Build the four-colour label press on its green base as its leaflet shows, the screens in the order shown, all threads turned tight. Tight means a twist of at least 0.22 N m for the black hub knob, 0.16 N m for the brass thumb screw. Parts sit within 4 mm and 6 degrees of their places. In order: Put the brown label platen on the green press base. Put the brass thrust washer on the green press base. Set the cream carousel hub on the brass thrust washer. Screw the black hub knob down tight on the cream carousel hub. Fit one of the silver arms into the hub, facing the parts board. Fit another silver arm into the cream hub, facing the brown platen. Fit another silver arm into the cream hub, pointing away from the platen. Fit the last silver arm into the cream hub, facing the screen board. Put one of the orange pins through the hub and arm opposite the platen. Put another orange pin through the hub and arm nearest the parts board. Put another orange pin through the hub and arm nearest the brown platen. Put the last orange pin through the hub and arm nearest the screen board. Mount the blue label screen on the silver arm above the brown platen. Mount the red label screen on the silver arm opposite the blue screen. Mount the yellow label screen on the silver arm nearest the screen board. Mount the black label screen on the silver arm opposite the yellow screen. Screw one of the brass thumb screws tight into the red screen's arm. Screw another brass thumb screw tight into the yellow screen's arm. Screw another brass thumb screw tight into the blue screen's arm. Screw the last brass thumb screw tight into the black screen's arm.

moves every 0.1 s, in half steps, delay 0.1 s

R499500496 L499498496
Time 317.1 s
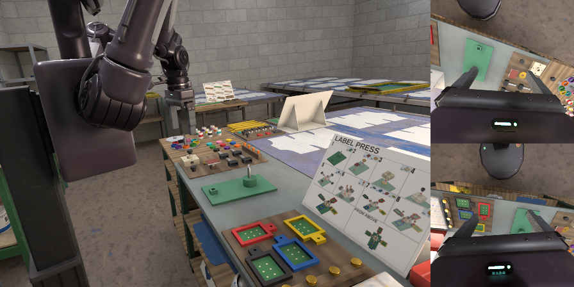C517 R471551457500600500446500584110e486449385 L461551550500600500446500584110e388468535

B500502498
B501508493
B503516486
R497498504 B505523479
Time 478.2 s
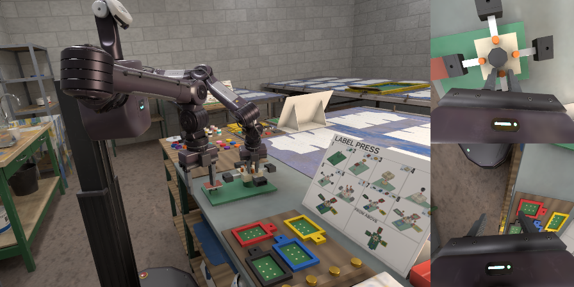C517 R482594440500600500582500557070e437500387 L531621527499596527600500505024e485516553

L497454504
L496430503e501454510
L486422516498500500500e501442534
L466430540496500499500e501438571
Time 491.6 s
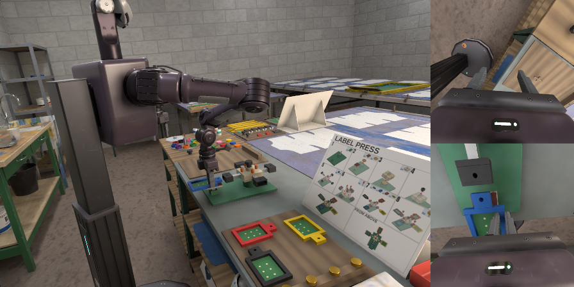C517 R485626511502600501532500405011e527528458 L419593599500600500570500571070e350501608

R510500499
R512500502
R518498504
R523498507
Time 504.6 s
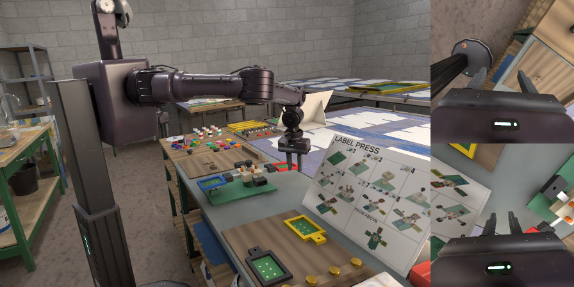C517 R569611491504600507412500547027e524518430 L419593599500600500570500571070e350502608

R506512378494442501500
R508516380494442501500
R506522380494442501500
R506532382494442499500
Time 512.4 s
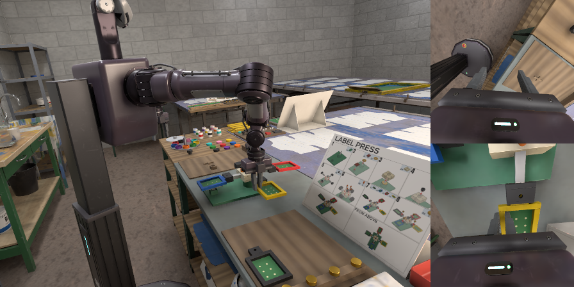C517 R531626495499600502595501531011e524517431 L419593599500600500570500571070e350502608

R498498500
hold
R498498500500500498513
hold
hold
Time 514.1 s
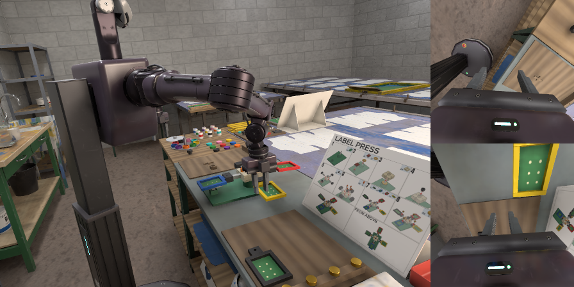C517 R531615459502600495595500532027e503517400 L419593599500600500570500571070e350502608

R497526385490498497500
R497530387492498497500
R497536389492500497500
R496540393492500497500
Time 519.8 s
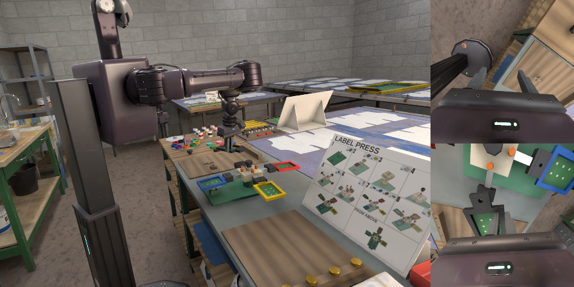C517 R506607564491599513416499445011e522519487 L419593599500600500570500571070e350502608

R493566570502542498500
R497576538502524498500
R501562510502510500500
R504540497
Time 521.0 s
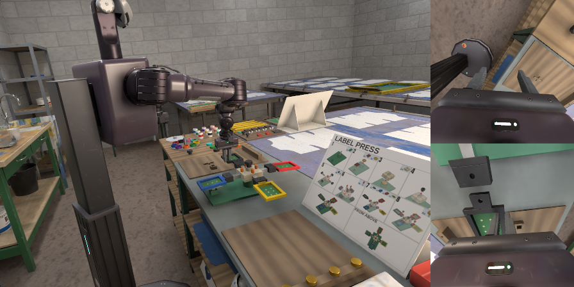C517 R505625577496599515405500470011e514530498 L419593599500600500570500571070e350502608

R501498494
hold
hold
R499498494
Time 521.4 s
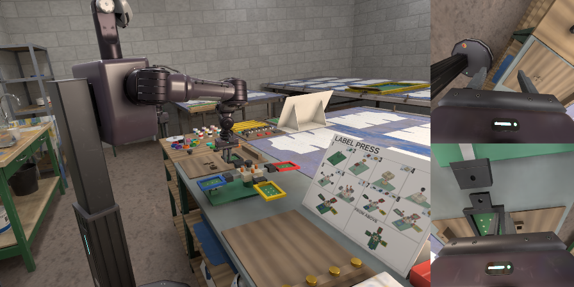C517 R505625577496599515405500470011e514530498 L419593599500600500570500571070e350502608

R497500492500498500500
R497500492
R499498492
R502498488
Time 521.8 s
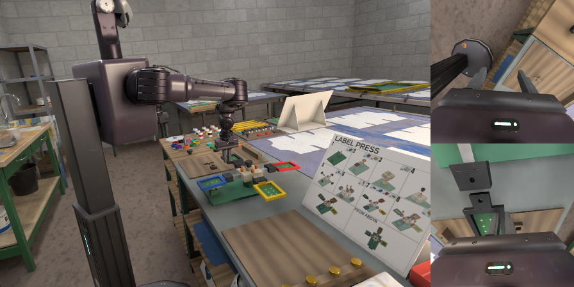C517 R505626576496599515405500469011e515530497 L419593599500600500570500571070e350502608

R504498484
R507498479
R508498473
R508498471
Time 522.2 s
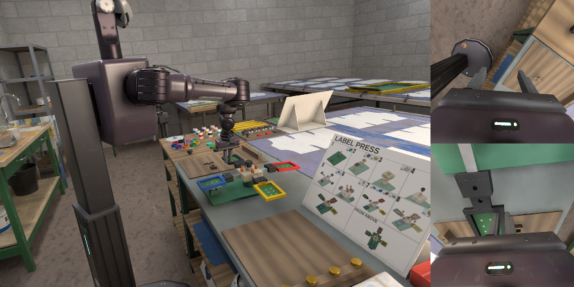C517 R506625572496599515405500469011e517529493 L419593599500600500570500571070e350502608

R508498471
R505496476
R502498482
R503498490
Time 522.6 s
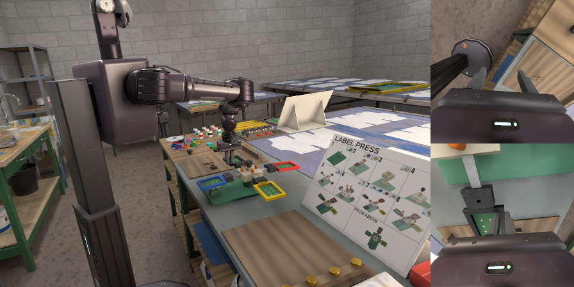C517 R507625568496599515405500469011e519529489 L419593599500600500570500571070e350502608

hold
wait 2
R501498496500500500513
hold
hold
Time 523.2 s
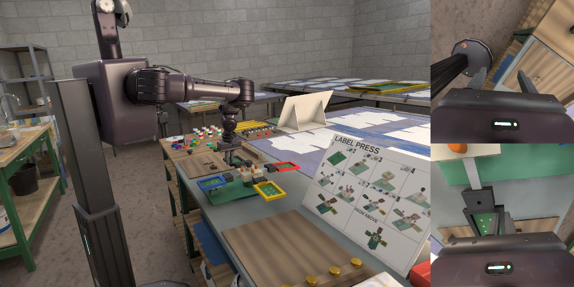C517 R507625567495599515405500469011e520529488 L419593599500600500570500571070e350502608

hold
hold
hold
R498496498
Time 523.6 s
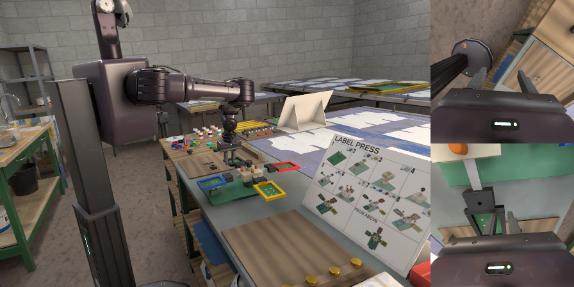C517 R508625567495599515405500469024e520529488 L419593599500600500570500571070e350502608

R498484498
R501468494
R504444484
R508424471
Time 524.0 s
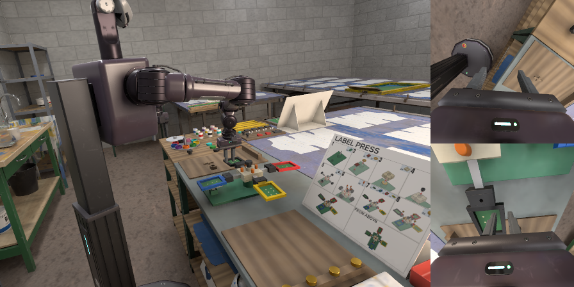C517 R508620566495599514405500469024e520528487 L419593600500600500570500571070e350502608

R516428438498498500500
R526442409496496499500
R533460393496494499500e524472410
R536476386e518476399
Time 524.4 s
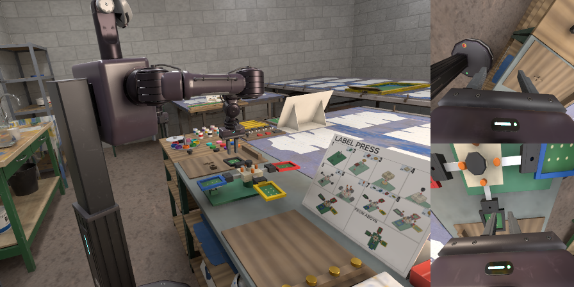C517 R512606552496599513405501468024e526521474 L419593599500600500570500571070e350502608

R536486384498496500500
R534492383496494499516
R534498385496494499500
R536500386496494499500
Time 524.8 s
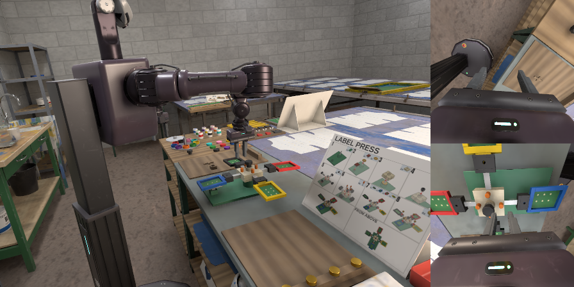C517 R520603526496599511407500464024e528517450 L419593599500600500570500571070e350502608

R536504386496496499500
R534506385496496499500
R534508385498496500500
R536510386498496498500
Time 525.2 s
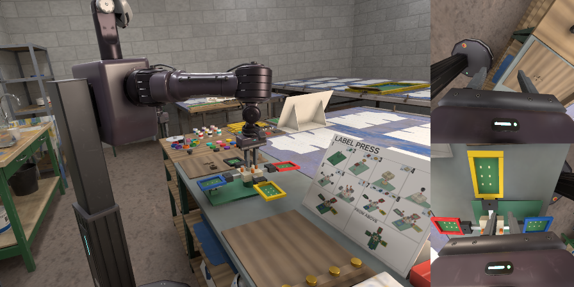C517 R528604501496600509408500461029e522517427 L419593599500600500570500571070e350502608

R534512385496494497500
R533514387496494499500
R535514390496496499500
R535516388496496497500
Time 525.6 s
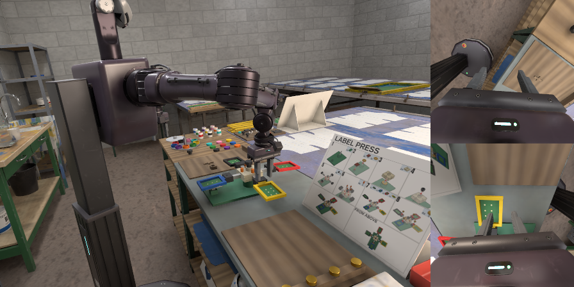C517 R536607476497600507410500457040e511517409 L419593599500600500570500571070e350502608

R533516387498496498500
R533518387498496498500
R533518389496494497500e464502471 Le506498501
R533520389e473504478
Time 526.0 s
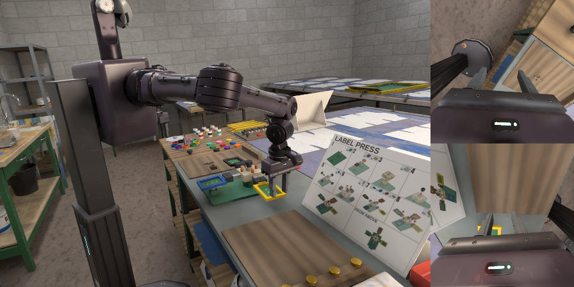C517 R545612448498600505412500453040e498516396 L419593599500600500570500571070e350502608

R535520390498496498500e476500483
R533522389496494497500e485498490
R531522389e493498493
R533522391498496498500e500498500
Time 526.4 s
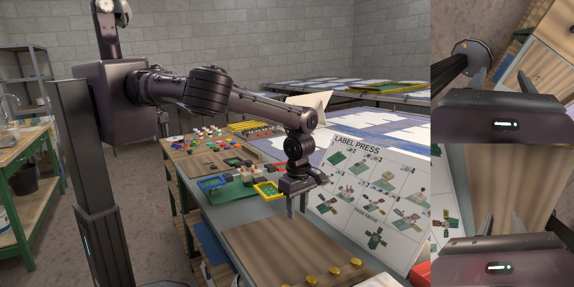C517 R552617426498600503413500450040e494515394 L419593599500600500570500571070e350502608

R533526389496494497500e509500507
R533526393496494497500e518502513
R529526401496496497500
R526522413
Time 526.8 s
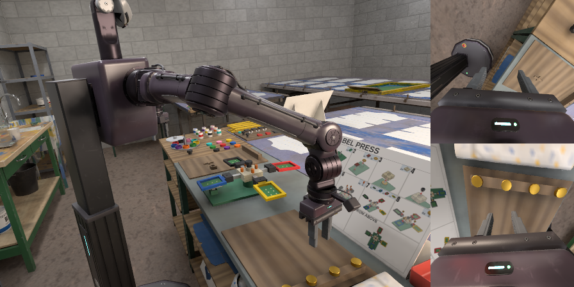C517 R560623402499600501415500447040e496515395 L419593599500600500570500571070e350502608

R518516438498498498500
R509508463
R502502482
hold
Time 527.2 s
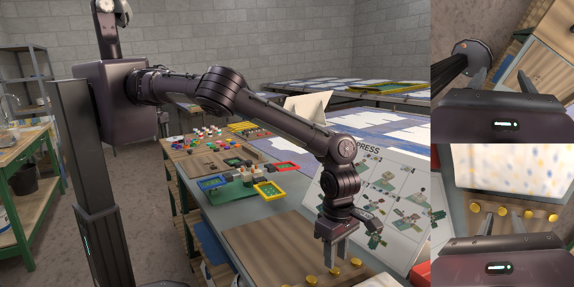C517 R564626390500600501416500446040e501516398 L419593599500600500570500571070e350502608

hold
hold
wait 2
R496498501
R494498503
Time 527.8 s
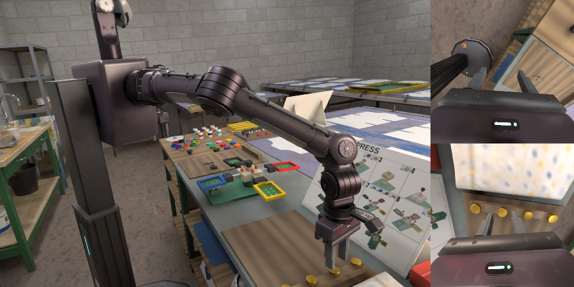C517 R564627389500600500416500446040e501516398 L419593599500600500570500571070e350502608

hold
R496498501
hold
hold
R498510502500496500500
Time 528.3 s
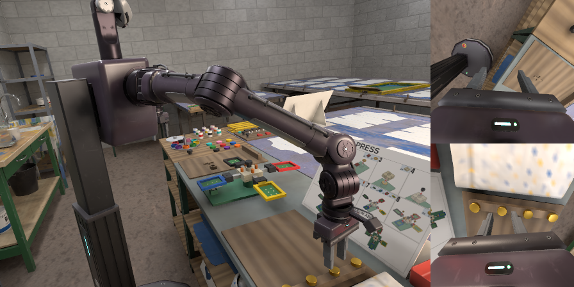C517 R564627390500600500416500446040e501516398 L419593599500600500570500571070e350502608

R498522502500494500500
R498526502498496500500
R498526502
R498522500
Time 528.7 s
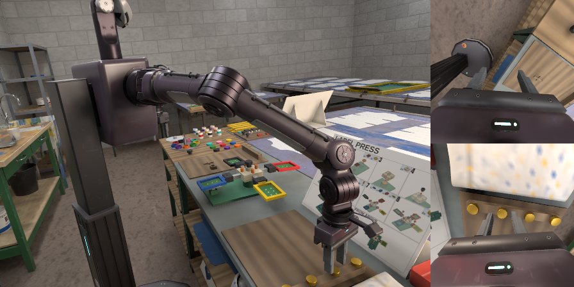C517 R564631390500600500417500444040e503517400 L419593599500600500570500571070e350502608

R498514500
R498506500
hold
hold
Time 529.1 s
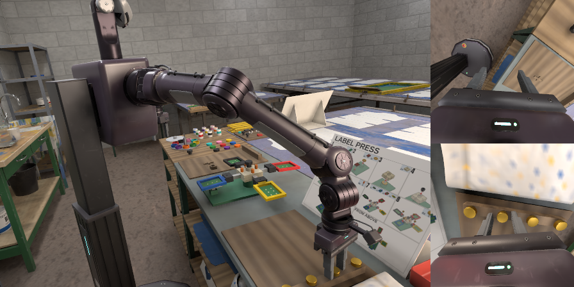C517 R564635390500600500417500444040e505518402 L419593599500600500570500571070e350502608

R498496502500500500474
hold
hold
R496498499
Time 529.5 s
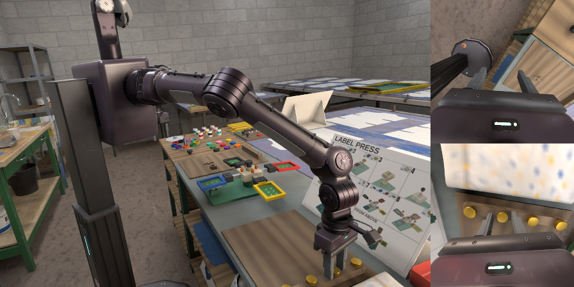C517 R564635390500600500417500444040e505518402 L419593599500600500570500571070e350502608

hold
hold
hold
hold
R498484500
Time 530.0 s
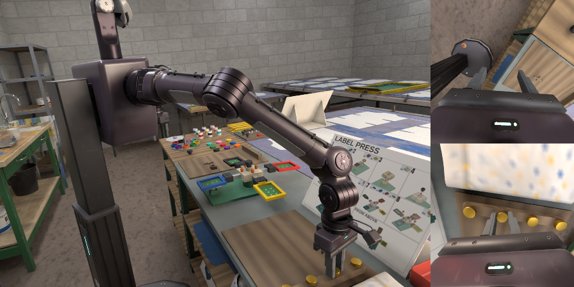C517 R564635390500600500417500444024e505518402 L419593599500600500570500571070e350502608

R498466500
R498440502
R497422508502496500500
R494424529500480500500
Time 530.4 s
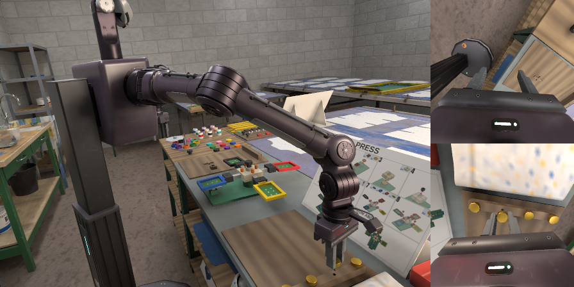C517 R564625390500600500418500443024e501516399 L419593599500600500570500571070e350502608

R492436559500460500500
R494452588500442500500e491502493
R494468608500432500500
R490478616500426500500
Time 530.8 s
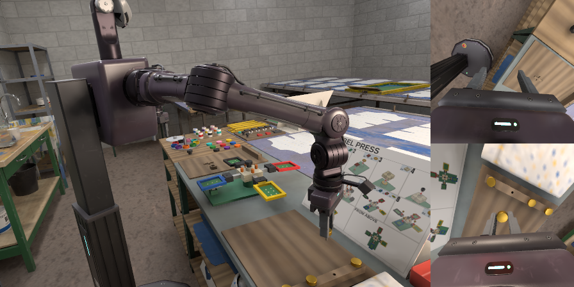C517 R563613405500600500442500419024e495514394 L419593599500600500570500571070e350502608

R488486615500424500500
R490490618502424500500
R488492617502424500500
R488496617500424500500
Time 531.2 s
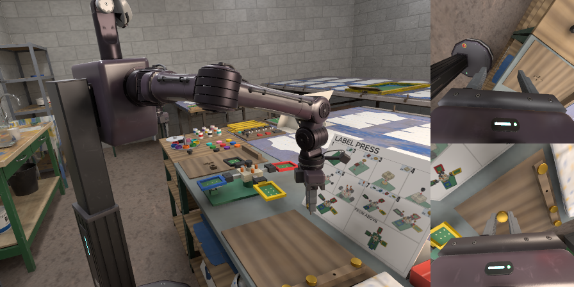C517 R561610432500600500497500400024e500515397 L419593599500600500570500571070e350502608

R490498618500424500500
R490498618502424500500
R490500618502424500500
R490500616500424500500
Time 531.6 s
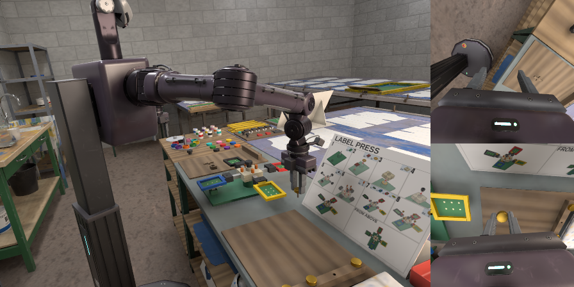C517 R559610458500600501554501416024e509517406 L419593599500600500570500571070e350502608

R490500616500424500500e551506573
R488502615502424500500e546504579
R490500616502424498500e543502585
R488502615502426498500
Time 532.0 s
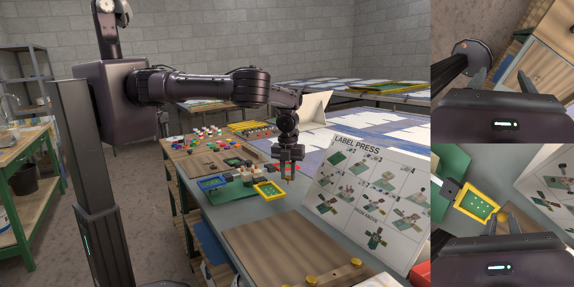C517 R557611487499600501594501467024e522519426 L419593599500600500570500571070e350502608

R490502616502424500500
R490504616500424500500
R488504617500424500500e519496616
R488502615500424500500e510486622
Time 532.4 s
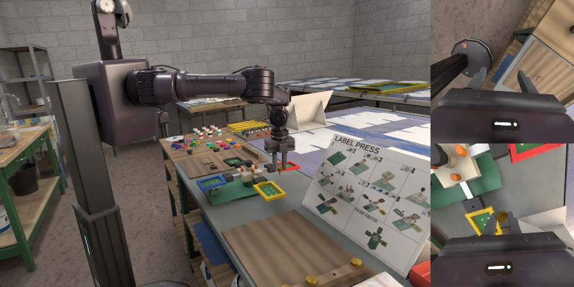C517 R556613513498600501597501525024e528519450 L419593599500600500570500571070e350502608

R491498612502424498500e502488619
R490500606502430498500e488484615
R491502594502438500500e483488613
R495498566500454500500e482494588
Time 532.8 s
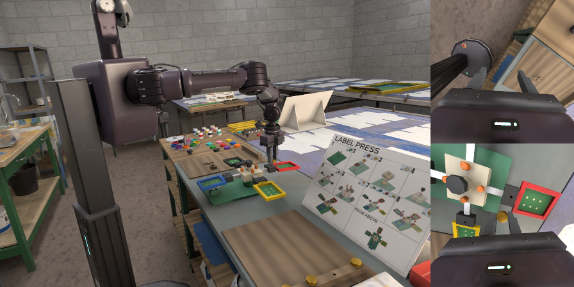C517 R554613535498600500574501567024e527516469 L419593599500600500570500571070e350502608

R497496538500472498500
R498496516502488498500
hold
hold
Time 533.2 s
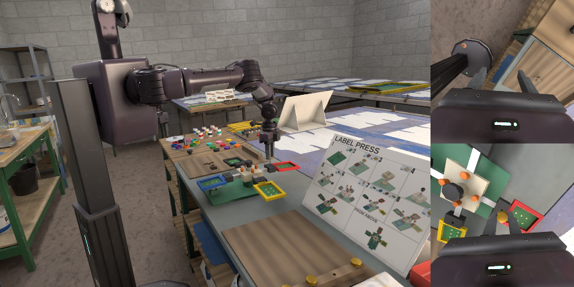C517 R554613543499600500560501580024e524515480 L419593599500600500570500571070e350502608

hold
hold
hold
R499500496
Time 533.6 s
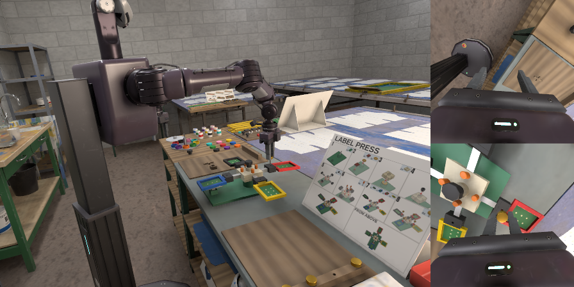C517 R554613543499600500561501580024e525515480 L419593599500600500570500571070e350502608

R501500494
hold
R499498496
hold
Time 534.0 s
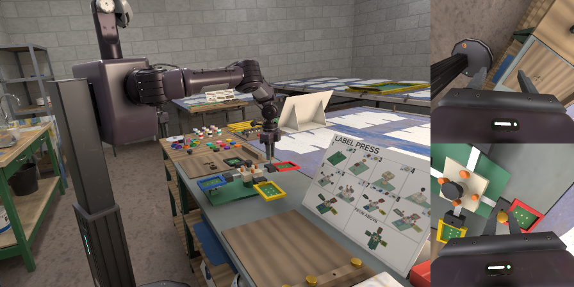C517 R554613542499600500561501580024e525515480 L419593599500600500570500571070e350502608

hold
R498502498
R499506496498500498500
R499510496
R498510498500500498500
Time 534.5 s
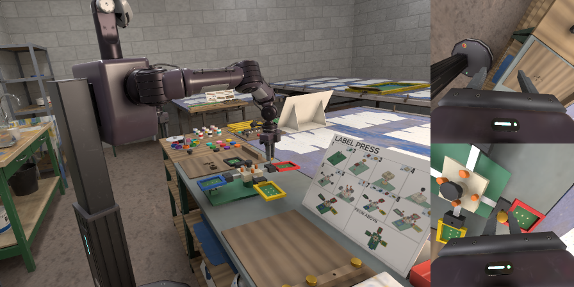C517 R554614542499600500561501580024e524515480 L419593599500600500570500571070e350502608

R498514498
R498518498
R498516498
R498512498500508500500
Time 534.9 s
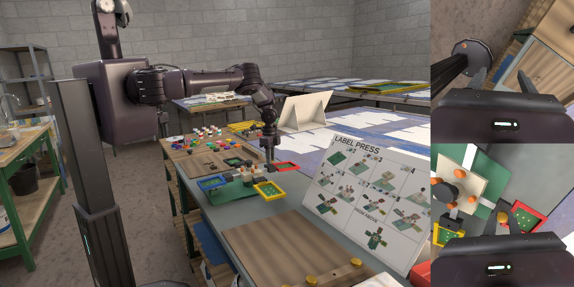C517 R554619542500600500561500580024e524518481 L419593599500600500570500571070e350502608

R499506496500548500500
R499500496502594500500
R499500496502614500500
R498500498500616500500
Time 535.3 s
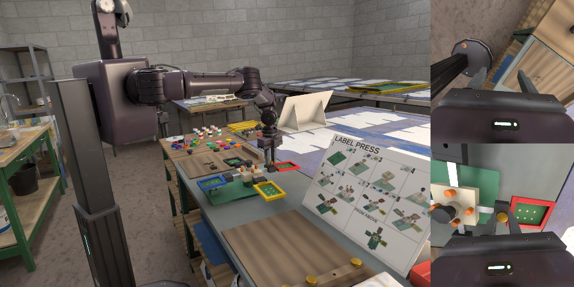C517 R554619542500600500591500542024e524520480 L419593599500600500570500571070e350502608

R498500498500616500500
R498500498500616500500
R498500498500616500500e496510503
R498500498500618500500e496500503
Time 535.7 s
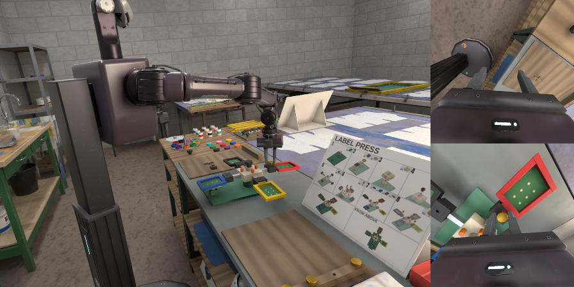C517 R554619542500600500590500456024e524525479 L419593599500600500570500571070e350502608

R498500498500616500500e496502503
R498500498500616500500e495502505
R498500498500618500500e495502505
R498500498502618500500e499504506
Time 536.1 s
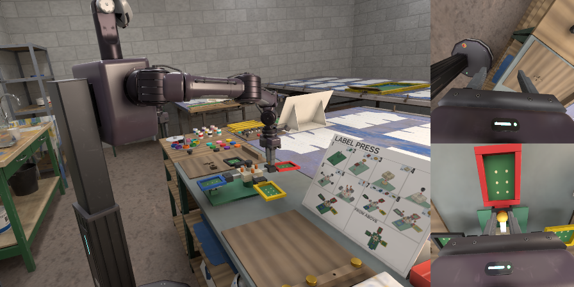C517 R554619542500600500510500401024e524525479 L419593599500600500570500571070e350502608

R498500498502616500500e499502504
R498500498500616500500
R498500498500616500500e497504508
R498500498500616498500e497498506
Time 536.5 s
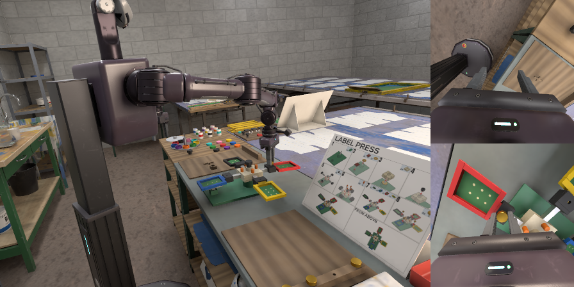C517 R554619542500600500437499423024e524526479 L419593599500600500570500571070e350502608

R498500498500616498500e497500504
R498500498502618500500e499502506
R498500498502616500500e499502506
R498500498500616498500e497504506
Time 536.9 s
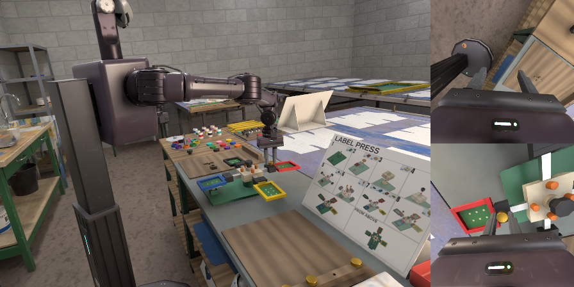C517 R554619542500600500400500501024e524526479 L419593599500600500570500571070e350502608

R498498498500616498500e499502510
R498498498500618500500e495502505
R498498498500618500500e495504507
R498498498500608500500
